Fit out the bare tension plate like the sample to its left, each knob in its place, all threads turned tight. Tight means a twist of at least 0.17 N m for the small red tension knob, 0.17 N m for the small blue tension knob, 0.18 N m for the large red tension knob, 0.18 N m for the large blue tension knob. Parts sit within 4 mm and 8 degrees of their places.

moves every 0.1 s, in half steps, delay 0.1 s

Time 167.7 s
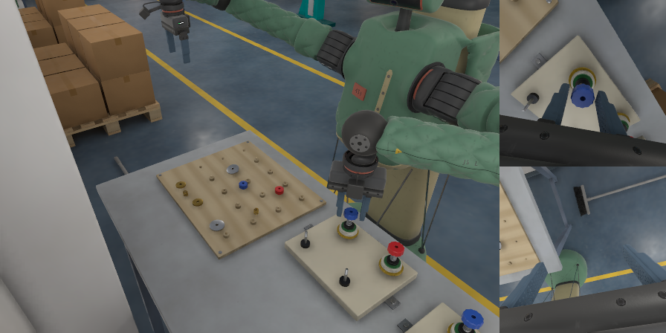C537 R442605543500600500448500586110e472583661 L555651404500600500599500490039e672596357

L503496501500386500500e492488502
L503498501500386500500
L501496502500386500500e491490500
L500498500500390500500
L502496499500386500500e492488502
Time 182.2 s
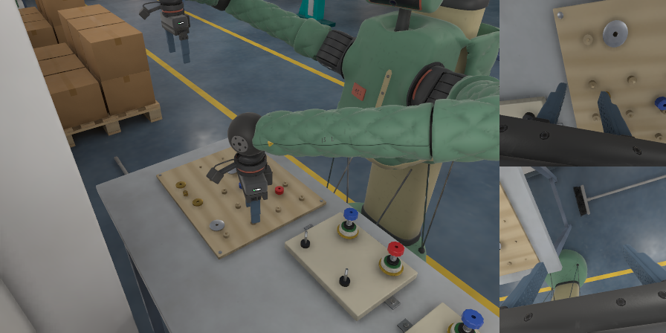C537 R442605543500600500448500586110e472583661 L496655412501600500461500592047e610568367

L439510508499402503500e427484532
L439510508499402503500e425486533
L442510509500408500500e427492532
L448508508500418500500e436522516
L462506505501438502500e453532505
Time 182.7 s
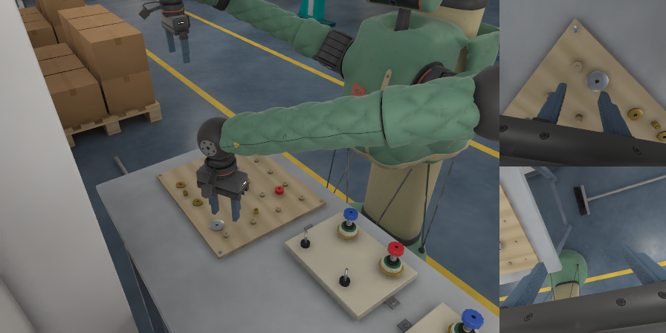C537 R442605543500600500448500585110e472583661 L480658415501600500405501533047e594565374

L479504502501462502500
L492498502499482503500
hold
hold
L502496499500500500500
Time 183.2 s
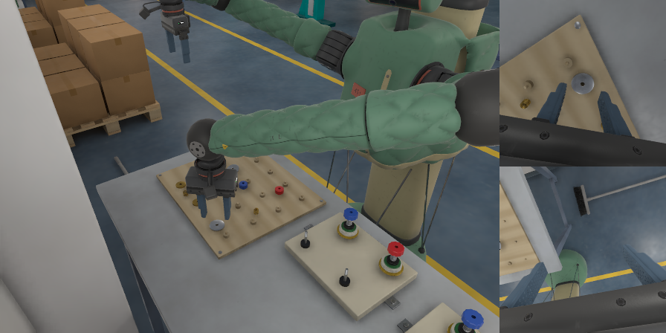C537 R442605543500600500448500586110e472583661 L477659415500600500401500515047e591566375

L502500499
L504516498
L504532498
L504536498
L502532499
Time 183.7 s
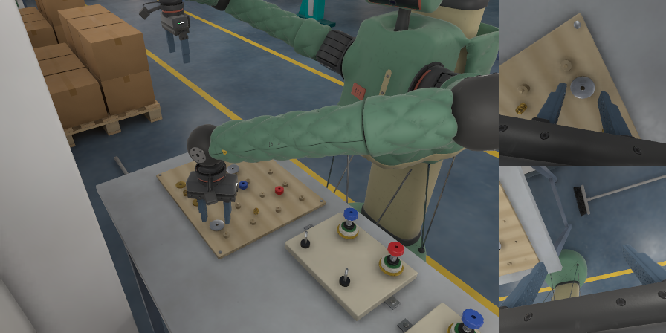C537 R442605543500600500448500586110e472583661 L477665415500600500401500515047e590569374

L502518499
hold
hold
L504498500500500500485
hold
hold
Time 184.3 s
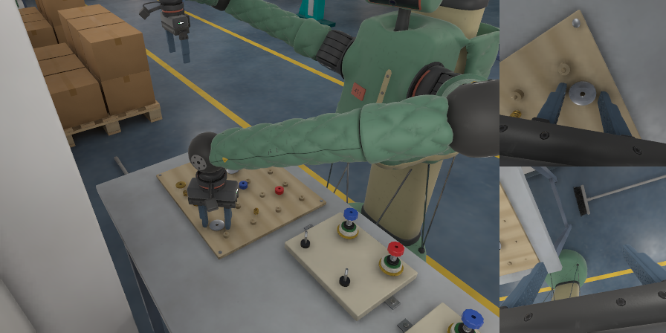C537 R442605543500600500448500586110e472583661 L477667415500600500401500515037e590570374

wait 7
L504498498
hold
hold
L502498499
hold
L502496499
L502484499e490496507
L504466498
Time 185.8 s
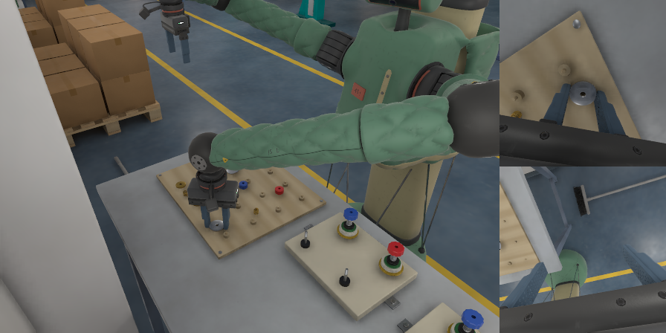C537 R442605543500600500448500586110e472583661 L477667415500600500401500515036e590569374

L511438495
L522420487500502500500
L549422469500510500500e553484485
L579442452502522499500e578494472
L602464436502526499500e599510462
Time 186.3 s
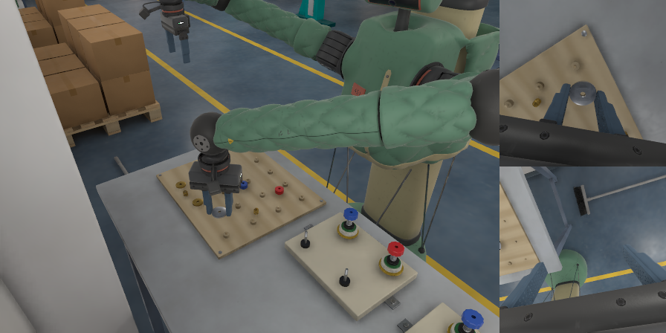C537 R442605543500600500448500585110e472583661 L484651410500600499402500520036e604564371

L608482430500528500500e605524459
L611488427500528500500e610532461
L612490429499528498500e611534467
L612488429499528498500e612536473
L612490429499528498500e614542477
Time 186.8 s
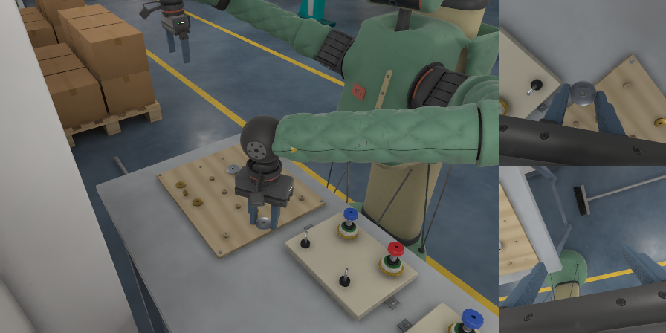C537 R442605543500600500448500586110e472583661 L511647392500600500410500544036e637571361

L610488429500526500500e612546482
L609490432500526500500e610566483
L602490436499526498500e600576486
L591492441501522497500
L565492456499516498500
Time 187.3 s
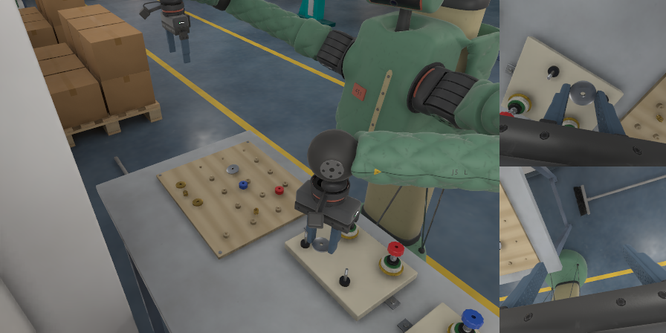C537 R442605543500600500448500586110e472583661 L537645376499600500422499563036e662585358

L541494475499510498500
L520496490
L506496499500502500500
hold
hold
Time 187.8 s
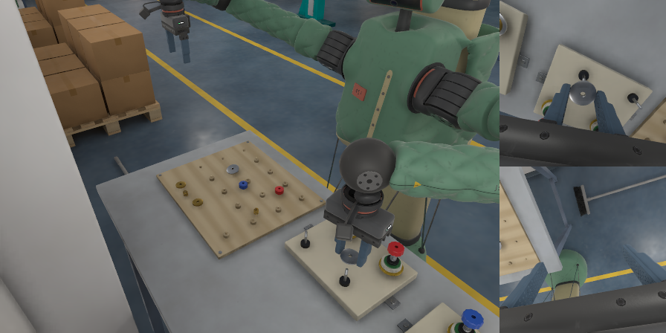C537 R442605543500600500448500586110e472583661 L547644370500600500428500569036e673592358

hold
hold
L499496503
hold
L500496504
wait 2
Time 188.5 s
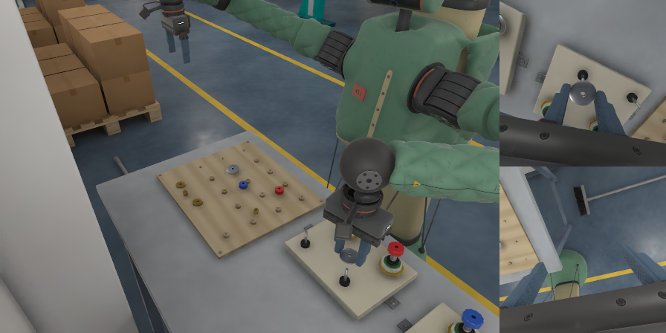C537 R442605543500600500448500585110e472583661 L546644370500600500428500569036e672591358

hold
L501514502
L501532502
L503542501
L503540501500502500500e489504496
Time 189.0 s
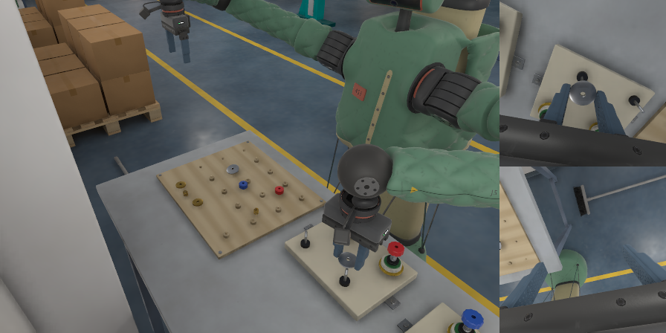C537 R442605543500600500448500586110e472583661 L546650370500600500428500569036e672593357

L503538501500514500500e489502496
L502534504500534500500e489502496
L502524504500564500500e491508496
L501512502498584501500e489506496
L502502499500558500500
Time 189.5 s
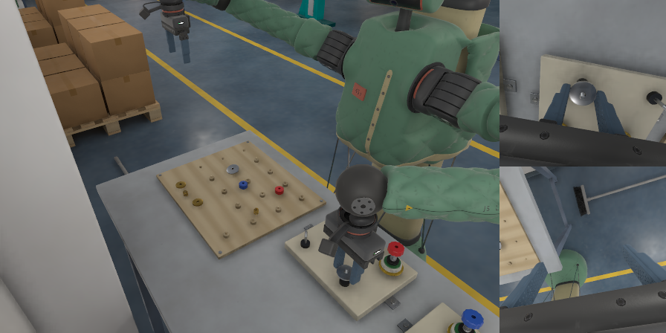C537 R442605543500600500448500586110e472583661 L546658370500600500461500592036e672595357

L503502501500526500500
hold
L501498502
L501496502
L501504502
L501514502
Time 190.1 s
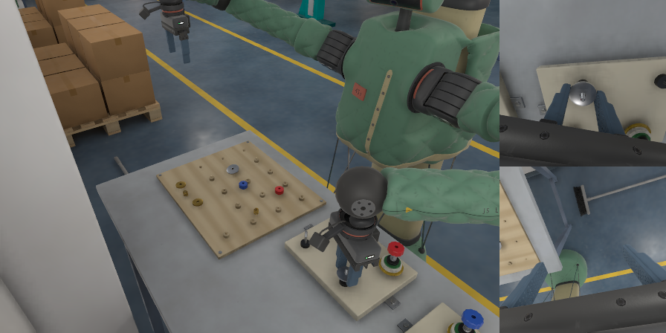C537 R442605543500600500448500586110e472583661 L546659370500600500472500596036e672596357

L501518502
L503514501
L503508501
hold
hold
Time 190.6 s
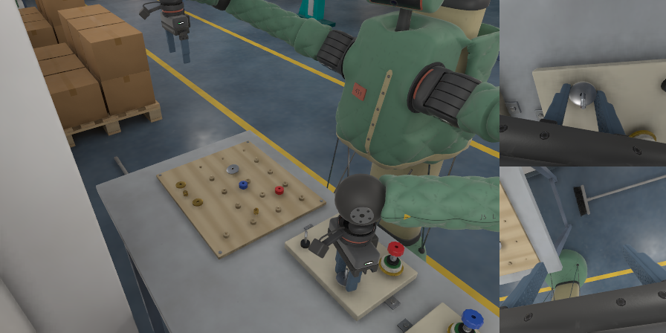C537 R442605543500600500448500586110e472583661 L547663370500600500472500596036e672597357

hold
L501496502500500500510
L501496502500500500509
hold
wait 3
L501484502
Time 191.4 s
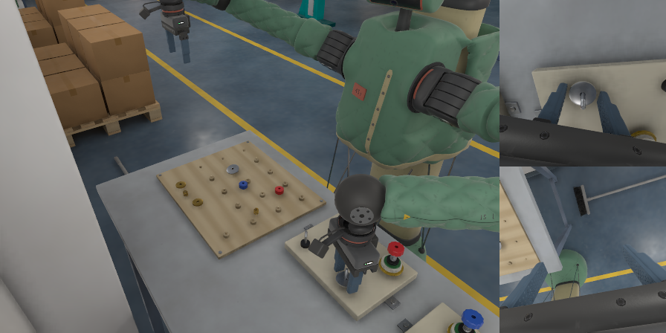C537 R442605543500600500448500586110e472583661 L546663370500600500472500596045e672597357

L501466502
L498448505
L492438511500500500493e479470502
L466448530500496500500e451456500
L438466551500494500500e419448498
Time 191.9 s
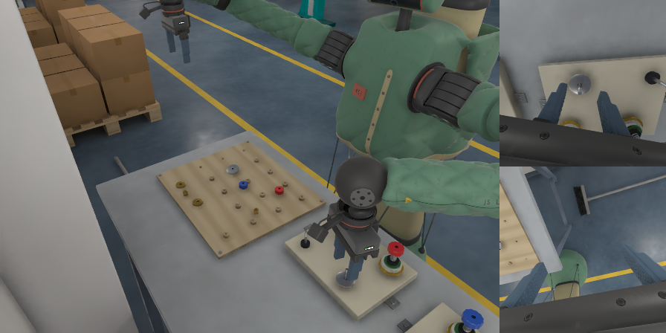C537 R442605543500600500448500586110e472583661 L545652371500600500472500596045e672594357

L416486569499492498500
L403494580500492500500
L399500584500492500500e367454506
L401502583501490502500e367452515
L401504583501490502500
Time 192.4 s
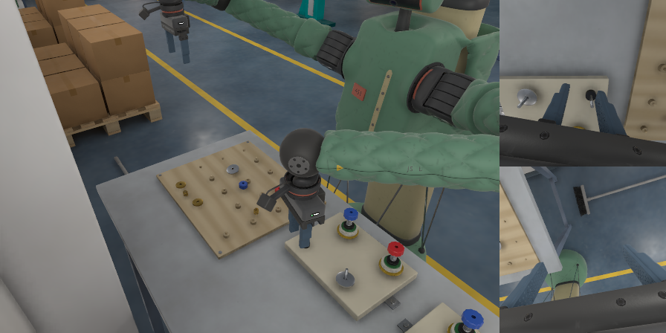C537 R442605542500600500448500585110e472583661 L518650392501600500464500593038e639578358

L402508580501490502500
L400512581500492500500e362480528
L402514580500492500500e364480537
L400514581499492503500e367484542
L400514581499490503500e368494545
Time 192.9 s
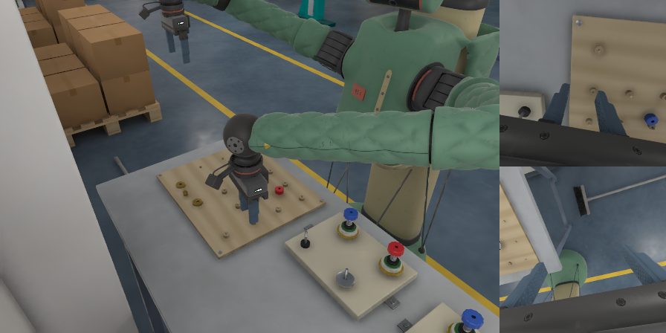C537 R442605543500600500448500586110e472583661 L492654413501600500456500590038e606572366

L403514580501490502500e372502548
L405514579501492502500e377508553
L409512572501492502500e385512555
L419512565501492502500e397514554
L443506546
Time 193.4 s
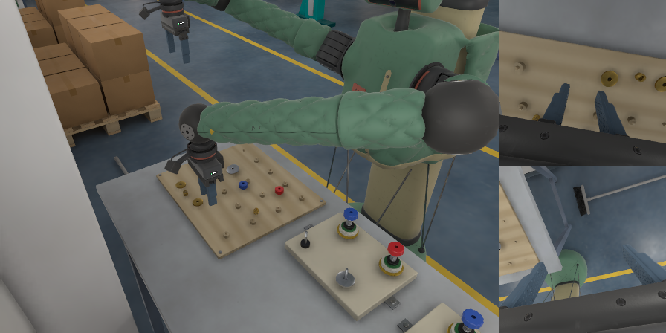C537 R442605543500600500448500585110e472583661 L469658432501600500450500586038e582571377

L467502528499498503500
L487500511
hold
hold
hold
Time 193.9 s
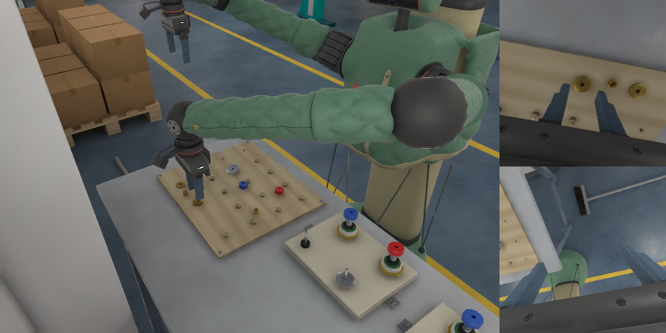C537 R442605543500600500448500585110e472583661 L462659437500600500448500586038e573572383

hold
hold
hold
L503498496
hold
L504496498
